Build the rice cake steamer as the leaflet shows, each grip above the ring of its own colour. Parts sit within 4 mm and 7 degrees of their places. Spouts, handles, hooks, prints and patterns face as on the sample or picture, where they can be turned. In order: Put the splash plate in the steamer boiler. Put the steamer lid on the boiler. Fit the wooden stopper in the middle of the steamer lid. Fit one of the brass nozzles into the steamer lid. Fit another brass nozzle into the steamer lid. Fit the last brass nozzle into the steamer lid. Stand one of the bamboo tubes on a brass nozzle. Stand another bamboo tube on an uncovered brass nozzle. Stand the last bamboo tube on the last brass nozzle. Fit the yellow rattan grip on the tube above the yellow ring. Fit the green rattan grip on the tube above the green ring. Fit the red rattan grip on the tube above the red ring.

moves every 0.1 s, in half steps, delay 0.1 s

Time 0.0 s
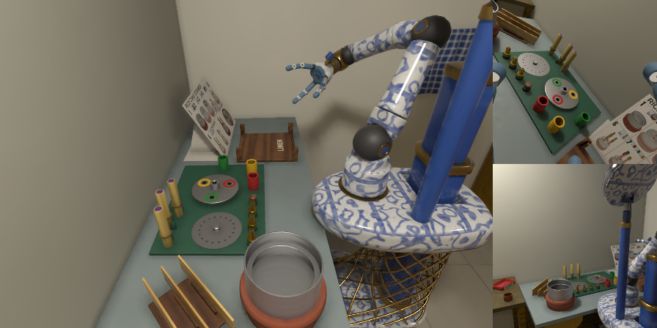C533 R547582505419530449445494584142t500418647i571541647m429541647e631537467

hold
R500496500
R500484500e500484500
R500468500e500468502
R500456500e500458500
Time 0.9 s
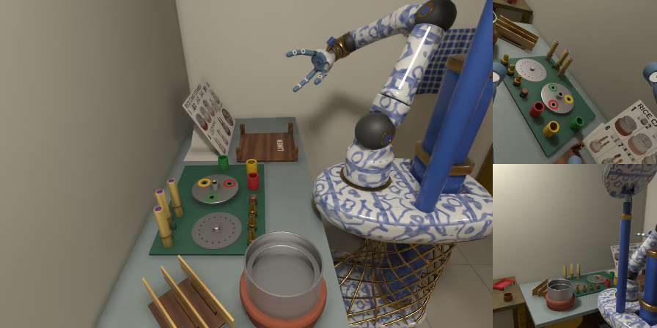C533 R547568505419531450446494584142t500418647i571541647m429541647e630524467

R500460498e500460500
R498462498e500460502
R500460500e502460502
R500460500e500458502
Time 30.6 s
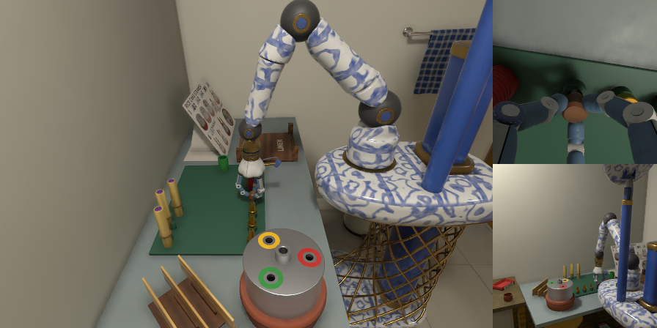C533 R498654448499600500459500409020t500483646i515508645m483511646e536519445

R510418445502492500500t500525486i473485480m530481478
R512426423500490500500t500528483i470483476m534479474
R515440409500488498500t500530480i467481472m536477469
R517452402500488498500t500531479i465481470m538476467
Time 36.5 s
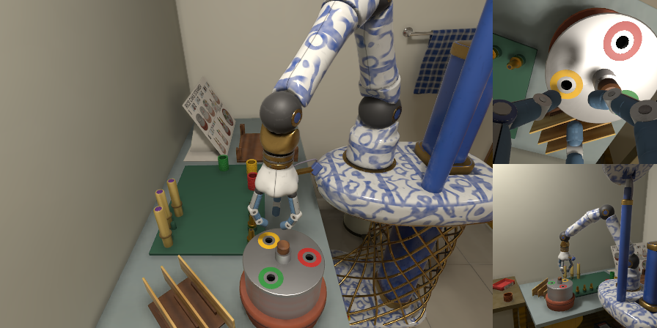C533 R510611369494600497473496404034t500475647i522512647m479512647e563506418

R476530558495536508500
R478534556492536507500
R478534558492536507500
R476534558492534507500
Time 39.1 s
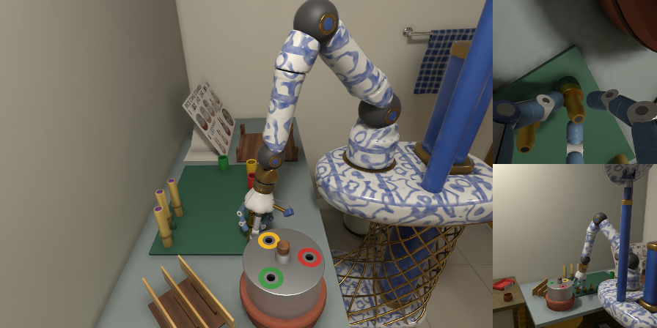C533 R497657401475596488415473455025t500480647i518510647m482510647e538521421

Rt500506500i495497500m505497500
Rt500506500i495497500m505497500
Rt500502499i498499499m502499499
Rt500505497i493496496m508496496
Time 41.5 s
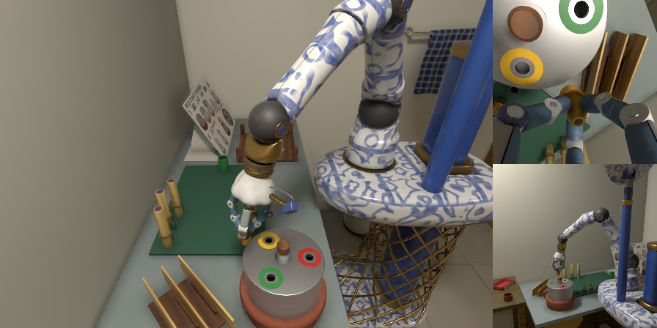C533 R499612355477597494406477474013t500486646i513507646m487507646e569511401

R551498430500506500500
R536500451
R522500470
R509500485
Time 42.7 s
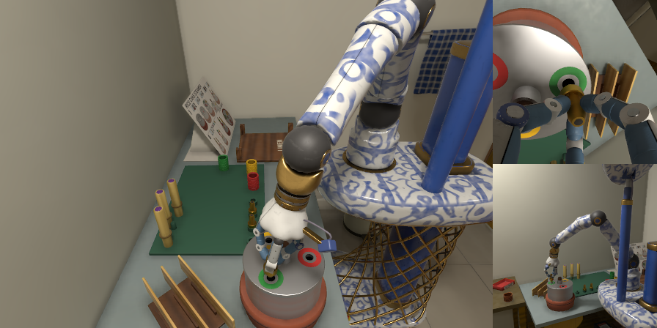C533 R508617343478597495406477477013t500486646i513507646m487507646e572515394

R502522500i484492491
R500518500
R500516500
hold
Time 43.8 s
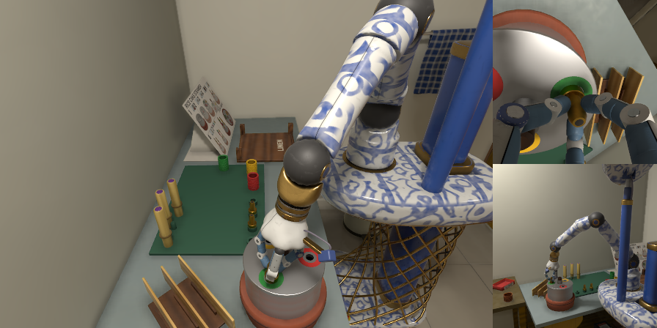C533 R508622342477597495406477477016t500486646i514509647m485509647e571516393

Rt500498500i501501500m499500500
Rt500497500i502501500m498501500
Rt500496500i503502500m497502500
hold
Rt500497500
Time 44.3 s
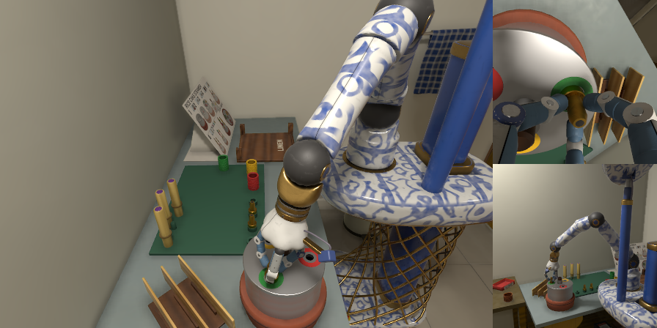C533 R508622342477597495406477477022t500482646i517510647m483510647e571516392

Ri501500500
R500498500t500497500i502501500m499501500
R500486500t500495500i504502500m496502500
R498468500i504502500
R498446506
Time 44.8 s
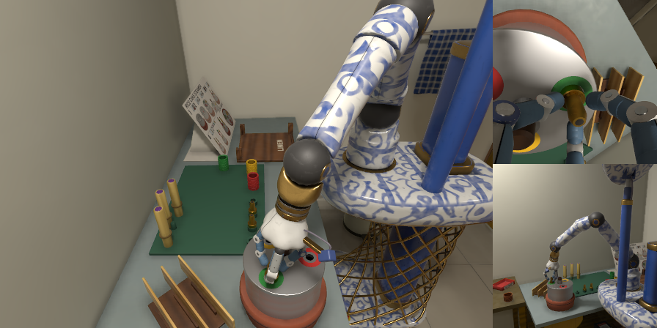C533 R508619342477597495406477477032t500476646i520512647m479512647e571515394

R497434514
R495448542
R489474571
R487500593
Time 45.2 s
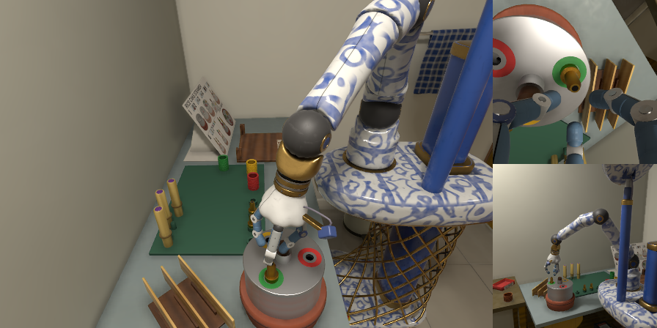C533 R507609351477597494406477477034t500475646i522513647m478513647e573509403

R486518603
R486534605
R488548601
R487554597
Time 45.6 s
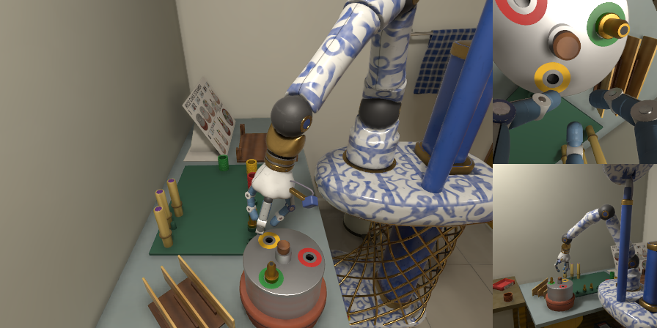C533 R504614370477597494406477477034t500475646i522513647m478513647e572505411

R487558595
R487560593500500498500
R489560593
R489562593500500500500
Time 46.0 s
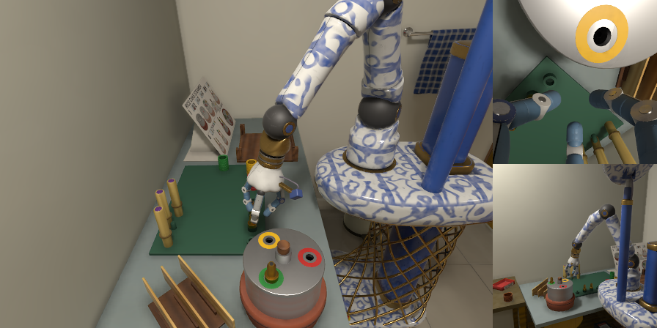C533 R501629393478597494405477477034t500475646i522513647m478513647e564506416

R489560591
R488558587
R490552579498500500500
R492538559
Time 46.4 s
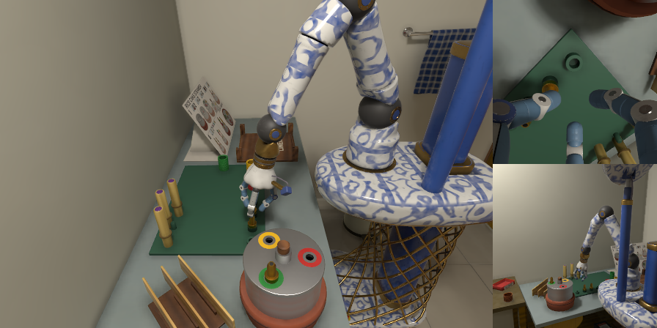C533 R498641412478597494406477476034t500475646i522513647m478513647e551510424

R495524536
R499512516
hold
hold
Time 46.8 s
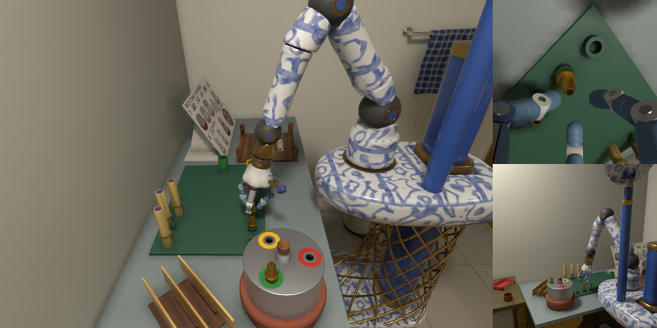C533 R497645417477597494406477477034t500475646i522513647m478513647e547511428

hold
R500512498
R502528498500498502500
R502542500
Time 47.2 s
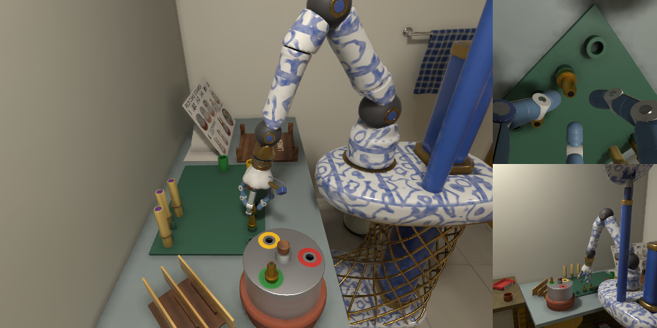C533 R497648417477597494406476476034t500475646i522513647m478513647e545513428

R502550502t500502500i497498500m503498500
R500542500t500504500i496497500m505497500
R500528500t500504500i496497500m505497500
R502514500t500504501i495497500m505497500
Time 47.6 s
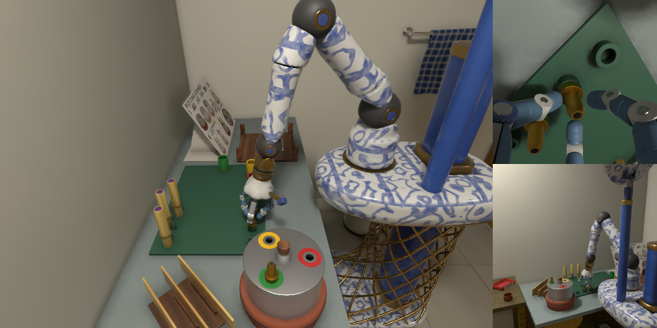C533 R497656417477597494406476476027t500478646i519510647m482510647e538519428

Rt500504501i495498500m505497500
Rt500505500i495498500m505497500
Rt500506500i495497500m506497500
Rt500506499i499500499m501500499
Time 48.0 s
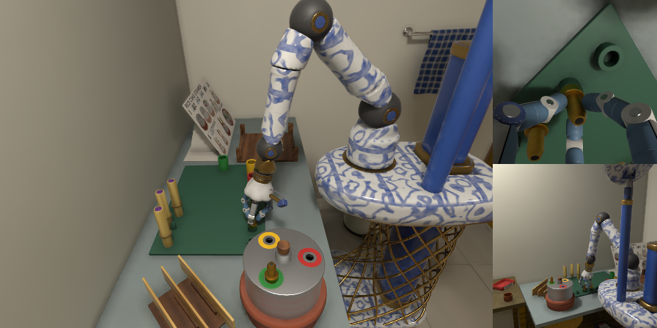C533 R497657417477597494406476476017t500484647i514508647m486508648e537519428

Rt500501500i498499499m503499499
Rt500505497i491495496m509495495
R498498500t500509495i485491492m516491491
R498494500502500500500t500513493i481490489m519489489
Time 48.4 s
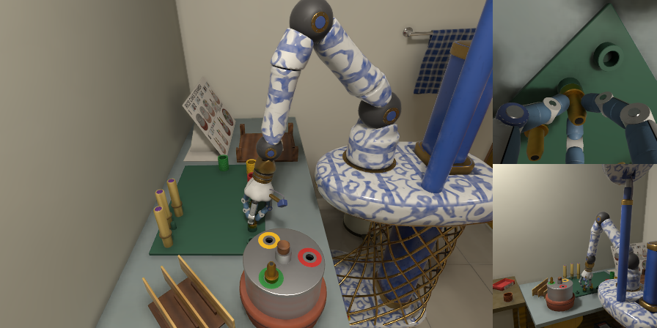C533 R497657417477597494406476476014t500485647i514507647m487507647e537519428

R498486500
R500474498
R503450490
R506428475500502500500
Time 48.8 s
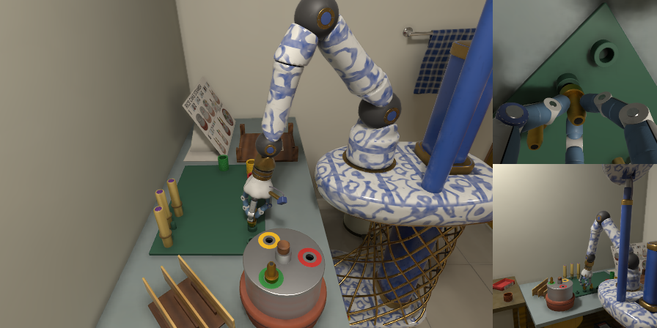C533 R497651416477597495406476476013t500486646i513507647m487507647e543515426

R511420453500506498500
R513422437502508496500
R515424427502508496500
R514424425502508498500
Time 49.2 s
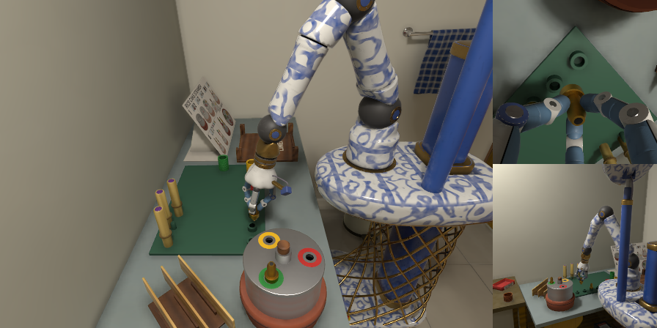C533 R500634404478598496404478480013t500486646i513507647m487507647e560507418

R514426425502508498500e566482473
R516428423502508498500e557488482
R518436418502506498500e543492485
R517444412500506498500e531498482
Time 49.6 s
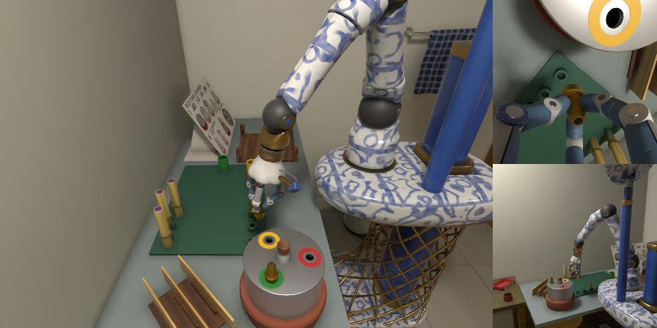C533 R504618387480598498403480486013t500486646i513507647m488507647e572504414

R517458412500506498500
R518472418500506498500
R513484439500504498500
R507492459
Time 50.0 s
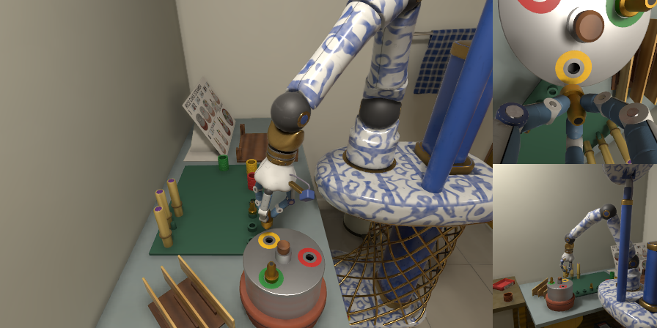C533 R508612370481598499402481490013t500486646i513507647m488507647e576505409

R503498482
Ri482492490m517491490
hold
hold
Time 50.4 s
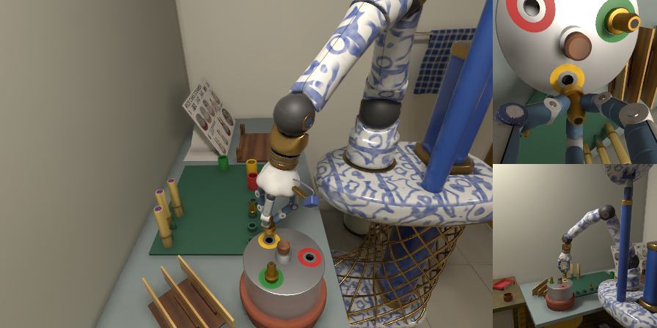C533 R508611368481598498402481490013t500486646i513507647m487507647e576506408

R500512500
R500524502
R500530502
R500530502
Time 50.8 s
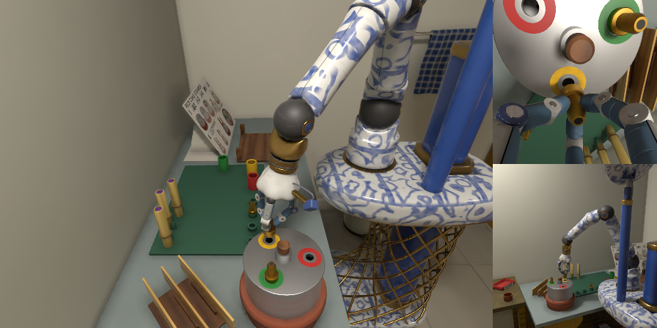C533 R508617368482598498402481490013t500486646i513507647m487507647e574507406

R500526502
R500522502
R500518502
R500516500i481493490
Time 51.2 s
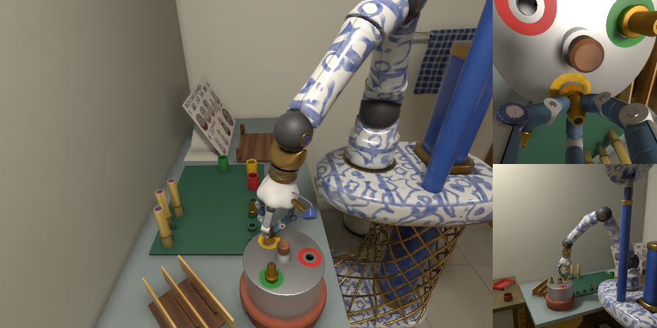C533 R508621368481598498402481490013t500486646i513507647m487507647e573508404

hold
hold
hold
Rt500509496i486494493m513493493
Rt500503499i495498498m505498498
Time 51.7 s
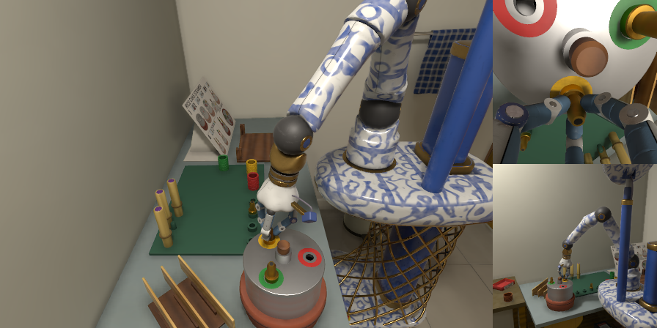C533 R508622368481598498402481490015t500485647i514508647m486507647e572509403

Rt500499500i501500500m499500500
Rt500499500i501501500m499501500
R500502500t500498500i501501500m499501500
Rt500498500i502501500m499501500
Rt500495500i504502500m496503500
Rt500496500i503502500
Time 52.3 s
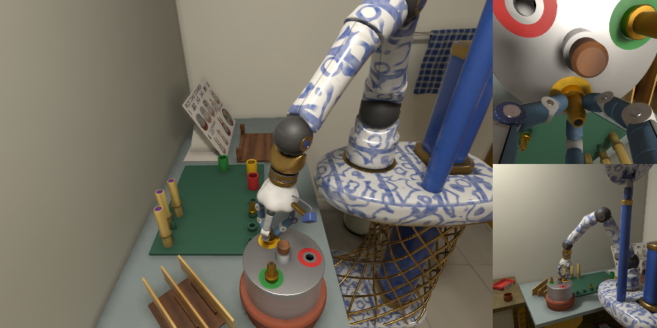C533 R508622368481598498402481490020t500482647i516509647m484509647e572509403

Rm497502499
Rm499501499
R500496500t500498500i502501500m499501500
R500486500t500496500i503502500m497502500
R500472500
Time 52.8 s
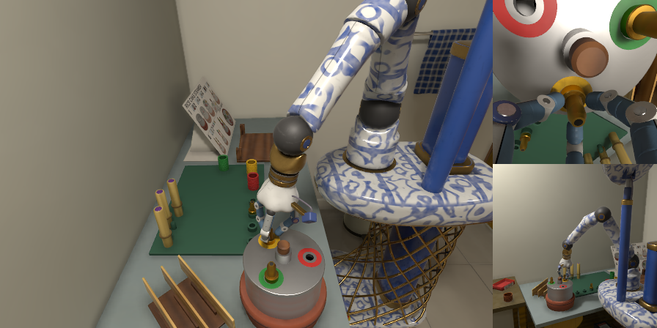C533 R508622368481598498402481489027t500478647i519511647m481511647e573508404

R500450500
R500438504
R497452516
R493476535500500498500
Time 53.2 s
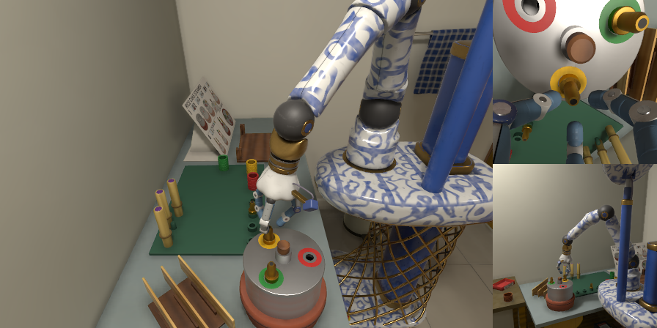C533 R508611369481598498402481490033t500475647i521512647m479512647e576505409

R489502563502498494500
R484520583502498494500
R485540591501498492500
R485554591501496492500
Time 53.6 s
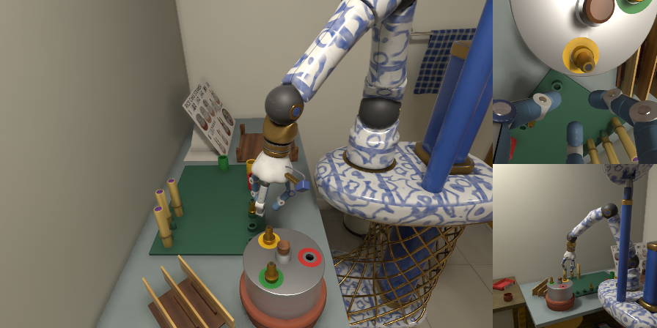C533 R505614385486599498402486488033t500475647i521513647m479512647e572504415

R485560591501496492500
R485560589501496492500
R487560589501498492500e448518504
R485560589499498492500e442522508
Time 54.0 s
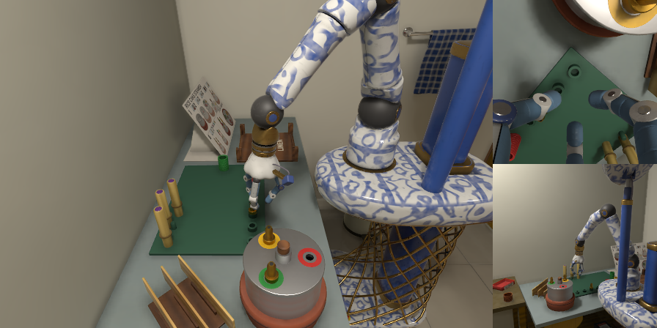C533 R502626402491600499402491485033t500475647i521513647m479512647e562506417

R485560589499496492500
R485560589501496492500
R486556583501498492500
R488550575500498494500
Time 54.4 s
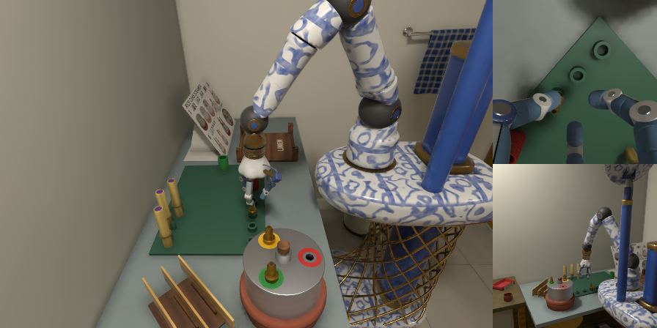C533 R499639422497600499401497483033t500475647i521513647m479512647e548513421

R492536555
R495522535
R497510516502500500500
hold
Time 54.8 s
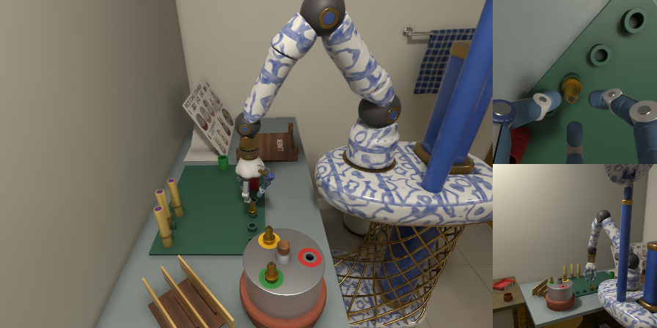C533 R497646432499600499402499482033t500475647i521513647m479512647e542516426

hold
hold
R502510500
R504524502500498502500
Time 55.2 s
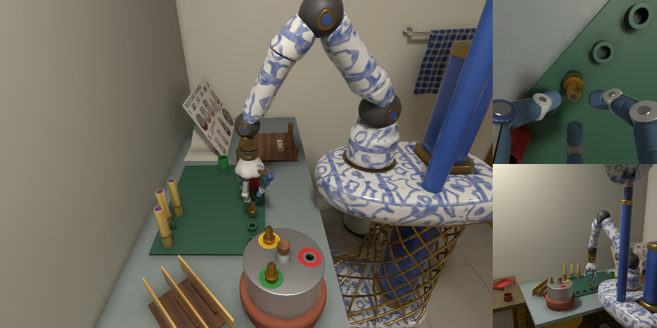C533 R497646432499600499402499482033t500475647i521513647m479512647e541516425

R504536502
R502542500t500503500i497498500m502499500
R502536500t500505500i495497500m504498500
R502526500t500505500
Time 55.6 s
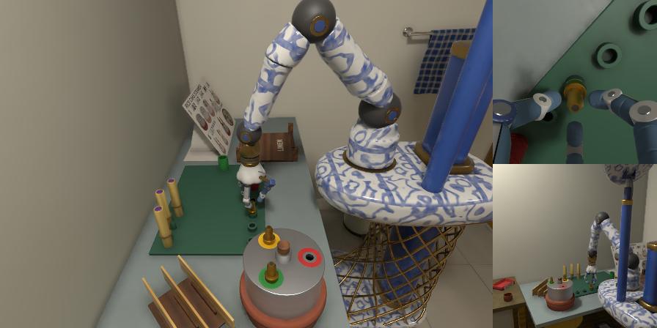C533 R498654432499600500402499481031t500477647i520512647m479512647e536521426

R502512500t500505500i495497500m504497500
Rt500505500i495497500m504497500
Rt500505500i495497500m504497500
Rt500505500i495497499m505498500
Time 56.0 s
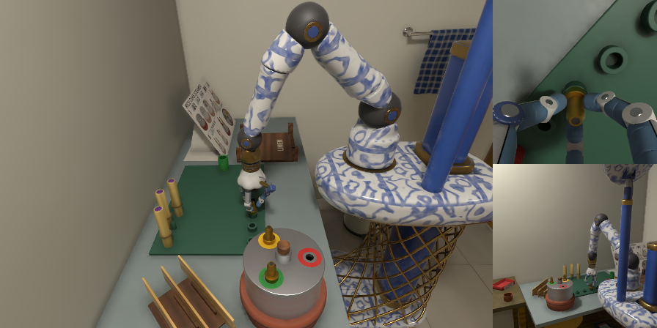C533 R498657432499600500402499482017t500484647i514508647m484509647e535522426

Rt500505500i498499499m501500500
Rt500503498i495497497m505498497
Rt500507496i488493494m511494494
R498498502t500511493i482489489m517490490
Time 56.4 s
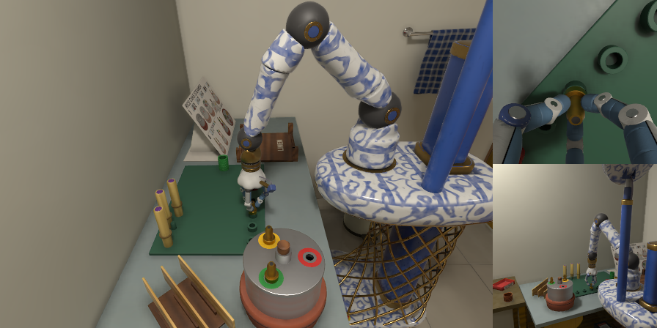C533 R498657432499600500402499482015t500486647i513508647m485509647e535522426

R496494502t500512493i482490489m517490490
R498488500t500512494
R500478498
R505456488
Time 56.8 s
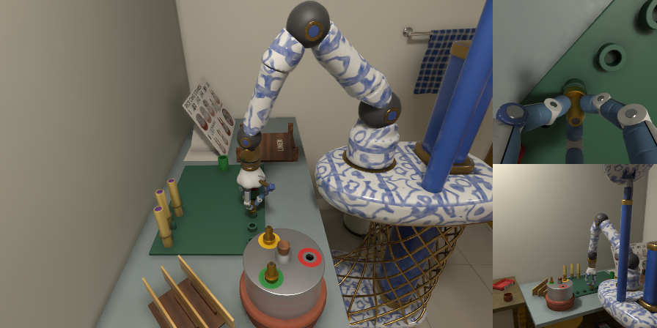C533 R497655433499600499402498482013t500487646i512507647m486508646e537520426

R512436475500502500500
R520432452502504500500
R527438432502506498500
R532442421500506498500
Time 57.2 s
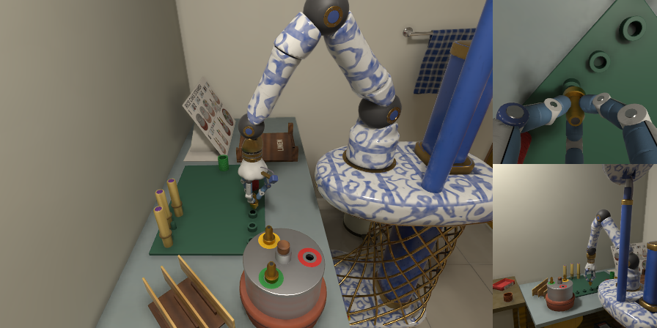C533 R501642425498600500401498484013t500487646i512507647m486507646e549512421

R532444421500506500500
R532444421500508500500
R532444419500508500500
R532444421500506500500
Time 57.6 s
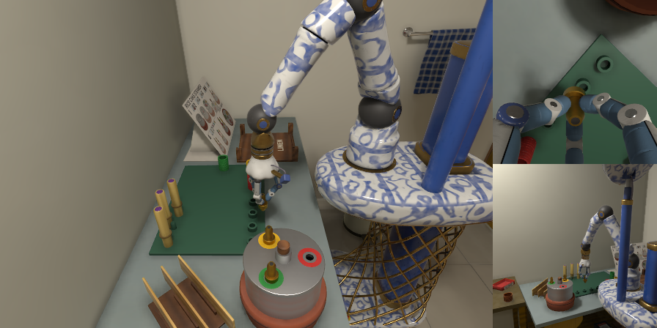C533 R508630408498600500401498489013t500487646i512507647m486507646e563506417

R532442421500506498500
R532444419500508498500
R532450415500508500500e539492489
R534460413500508500500
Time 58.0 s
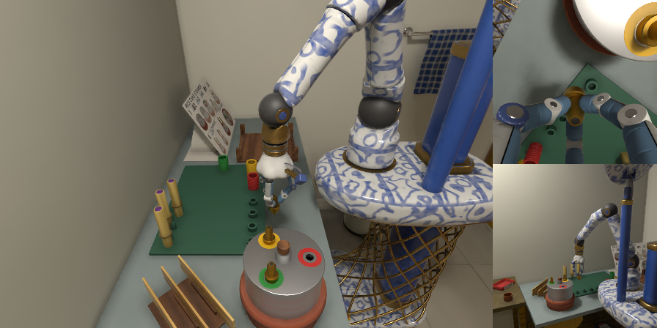C533 R515618390499600500400499494013t500487646i512507647m486507646e573503416

R537470409500506500500
R537482407500506500500
R537490407500508500500
R535494411
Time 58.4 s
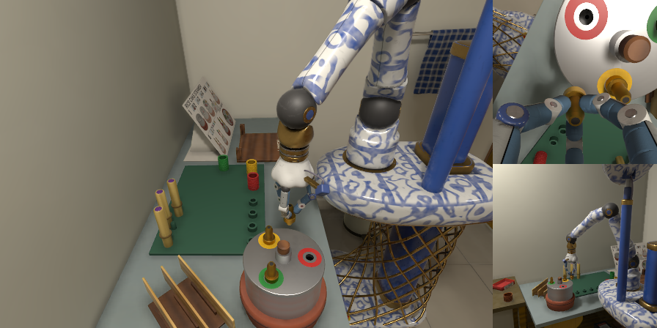C533 R523612370498600500400498499013t500487646i512507647m486507646e577504410

R532496421498504500500
R524498444i482492490
R513500465
R505500484
